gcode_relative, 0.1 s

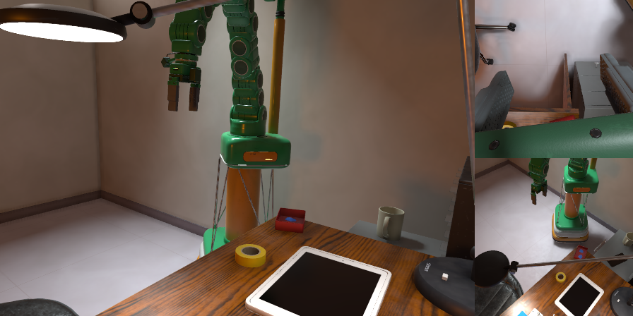R 563 -298 283, 1 -5 -100, -82 57 -3, 94. Camera 1595 -291 338, -97 15 -20, 15 99 4

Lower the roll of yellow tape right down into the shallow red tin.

G91 G1 X-0.5 Y0.3 Z-0.6 A0.1 B0.1 C0.0 S94.0
